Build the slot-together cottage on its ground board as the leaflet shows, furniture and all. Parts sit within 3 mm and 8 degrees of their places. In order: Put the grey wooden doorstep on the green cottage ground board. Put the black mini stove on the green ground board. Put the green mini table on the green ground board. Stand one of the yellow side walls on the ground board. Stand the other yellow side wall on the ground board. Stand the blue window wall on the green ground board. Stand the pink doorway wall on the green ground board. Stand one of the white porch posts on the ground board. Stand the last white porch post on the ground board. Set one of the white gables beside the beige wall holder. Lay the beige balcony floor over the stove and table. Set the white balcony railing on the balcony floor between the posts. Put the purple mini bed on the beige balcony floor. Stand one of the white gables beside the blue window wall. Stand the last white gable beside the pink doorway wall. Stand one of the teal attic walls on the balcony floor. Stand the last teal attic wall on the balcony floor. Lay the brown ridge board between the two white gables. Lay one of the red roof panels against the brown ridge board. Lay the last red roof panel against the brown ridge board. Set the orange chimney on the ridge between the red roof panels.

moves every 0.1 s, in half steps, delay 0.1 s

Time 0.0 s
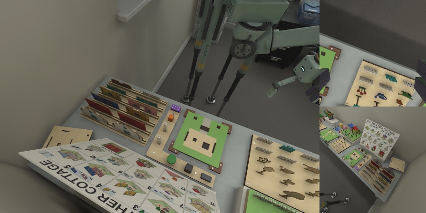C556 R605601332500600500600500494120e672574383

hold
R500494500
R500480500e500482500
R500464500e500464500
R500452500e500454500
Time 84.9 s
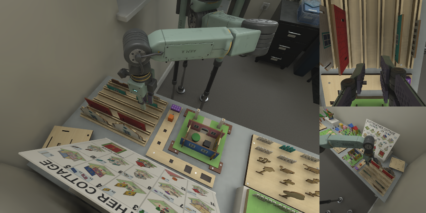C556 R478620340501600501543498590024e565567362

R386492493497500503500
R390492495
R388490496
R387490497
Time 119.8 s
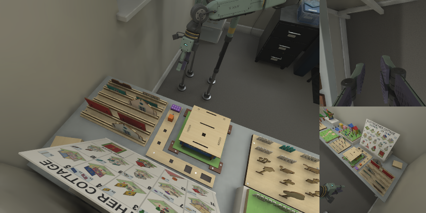C556 R523636414479595476545531584024e625566437

R484484591529494476500e439498470
R489482579529494476500e441512469
R493486558525494480500e450514474
R495492532519494485500
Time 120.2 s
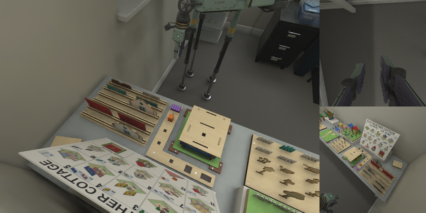C556 R520633431496600495545506589024e613566431

R497498515511496491500
hold
hold
hold
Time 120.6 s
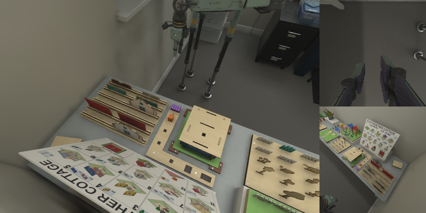C556 R520633433500600500543500590024e610566430

hold
B501500500
B507500500
R500500500 B517499500
B530499500
B542499500
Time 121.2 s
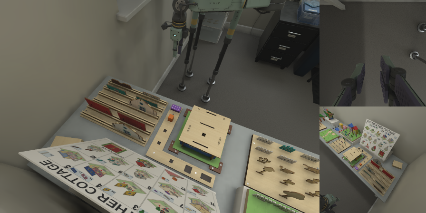C556 R518632429500600499543501590024e608566425

B552499500
B558498499
B564498499
B567498499
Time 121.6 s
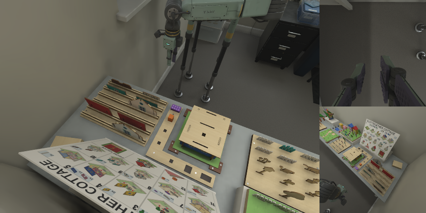C556 R508633409500600499543501590024e597566404

B568498500
B567498500
B561498500
B555498500
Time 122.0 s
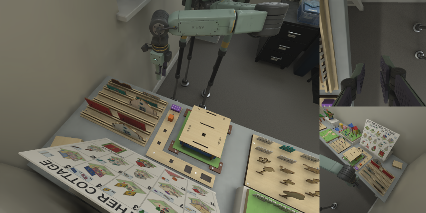C556 R495633384500600500543500590024e584566379

B546499500
B536499500
B525500499
B512500500
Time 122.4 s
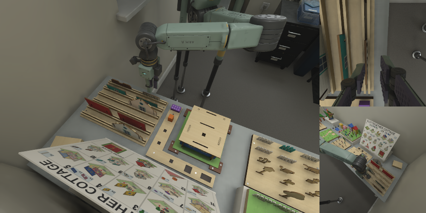C556 R487633368500600500543500590024e576566365

hold
hold
hold
hold
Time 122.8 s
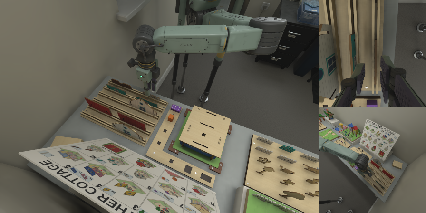C556 R486633367500600500543500590024e576566364

hold
hold
R505506503e505512503
R509516505
R507530505
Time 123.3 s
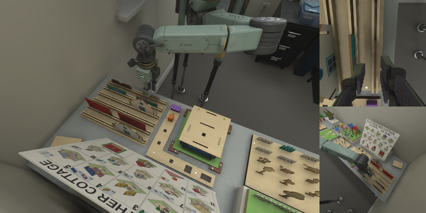C556 R487634367500600500543500590024e577568364

R501540502
R500540500
R502528499
R501514502
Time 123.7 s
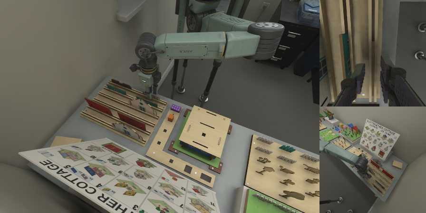C556 R487641367500600500543500590024e577571363

hold
hold
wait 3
R500498500
hold
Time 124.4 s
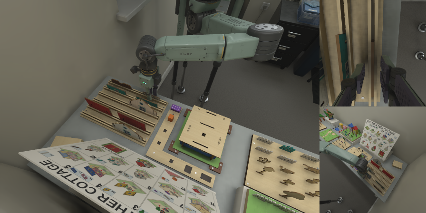C556 R487642367500600500543500590024e577572363

hold
hold
R500500500501500502476
hold
hold
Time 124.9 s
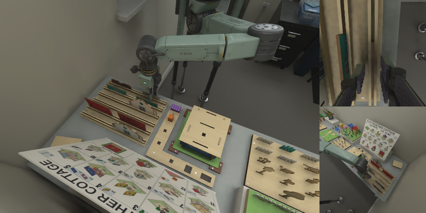C556 R487642367499600500543500590021e578572363

hold
hold
hold
hold
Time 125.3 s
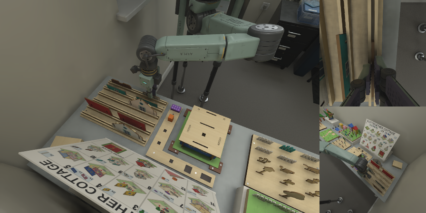C556 R487642367499600500543500590004e578572363

hold
hold
hold
R500490500
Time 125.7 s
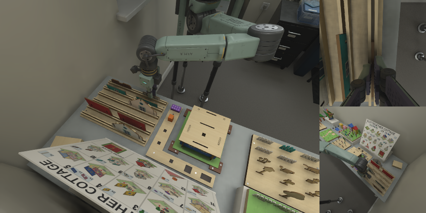C556 R487642367499600500543500590003e578572363

R500472500
R512454495
R531446485
R557446471
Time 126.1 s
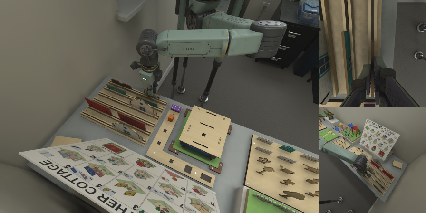C556 R490634366499600500543500590003e581569366

R581456459
R594464454500500497500
R597468448
R596468449
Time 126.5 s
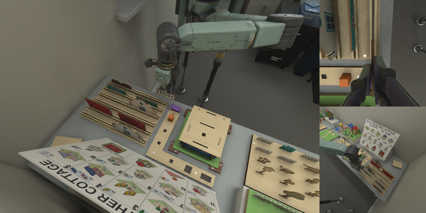C556 R508625357500600500543500590003e597568375

R600468451
R600470451
R599478447
R598484443
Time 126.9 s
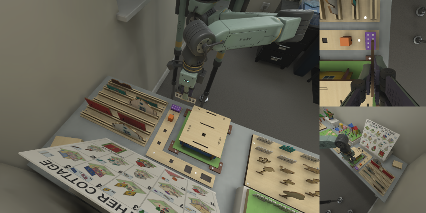C556 R529619346500600500544500590003e610570385

R598490443
R587492449
R569496458
R542504473
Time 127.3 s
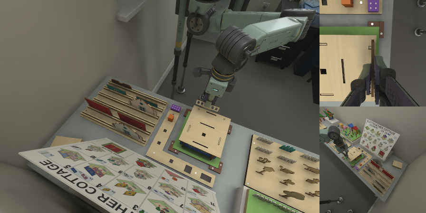C556 R547617336500600500543500590003e616573391

R520514486
R505514496
R500508500
R498502501
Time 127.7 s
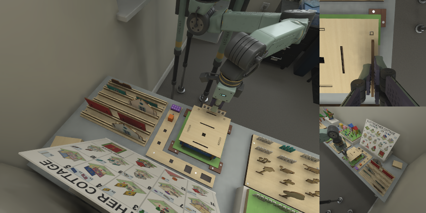C556 R550619334500600500543500590003e617574392

hold
R498500501500502500500
hold
R500500500
R499502498
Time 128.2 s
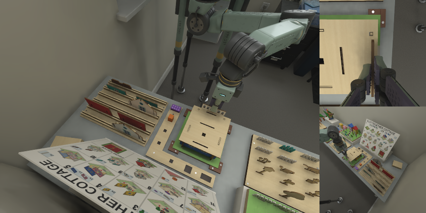C556 R549619334500600500544500590003e617574392

R499508498501500502500
R499512498
R502510499
R500508500
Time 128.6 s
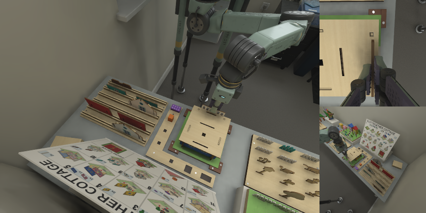C556 R549621334500600500544500590003e617575391

R500506500
R500506500
R500506500
R500508500
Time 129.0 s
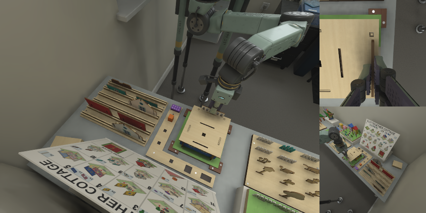C556 R549623334500600500544500590003e618576391

R500508500
hold
R500502500
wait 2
R500502500500500500536
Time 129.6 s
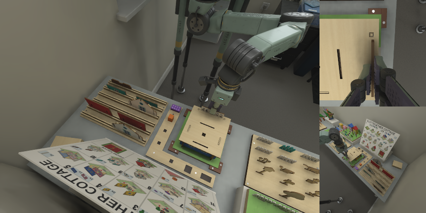C556 R549624334500600500544500590003e618577391

hold
hold
hold
hold
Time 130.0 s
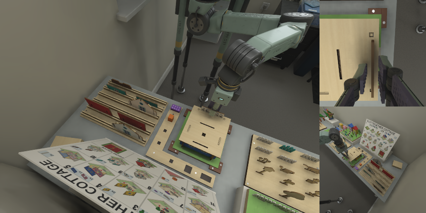C556 R549624334500600500544500590026e618577392

hold
hold
hold
R500492500
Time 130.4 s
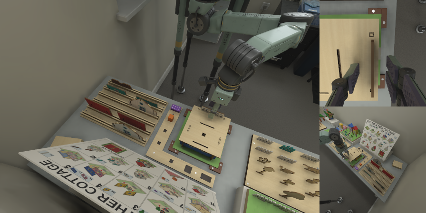C556 R549624334500600500544500590042e618577392

R500478500
R496472501
R489478506
R468492518
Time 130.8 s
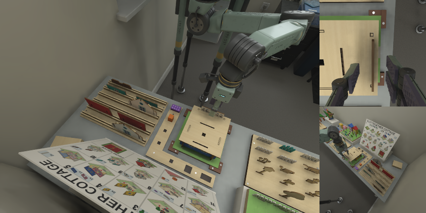C556 R548619335500600500544500590042e617574391

R441502533
R422512541
R415522547500498500500
R415536547
